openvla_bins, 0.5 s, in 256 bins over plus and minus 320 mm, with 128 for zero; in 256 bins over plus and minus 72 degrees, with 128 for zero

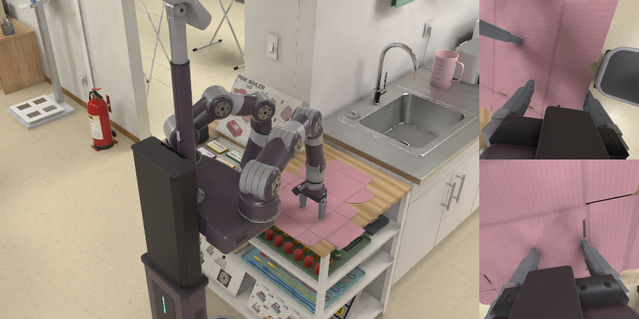R 287 200 2140, 1 83 56, 68 41 -61, 85. L 118 200 2154, 42 68 60, -64 69 -33, 94. Base. Camera 1393, -1 -82 -57

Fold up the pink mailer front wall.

128 128 128 128 128 128 230 131 116 123 127 125 133 255 128 128 128
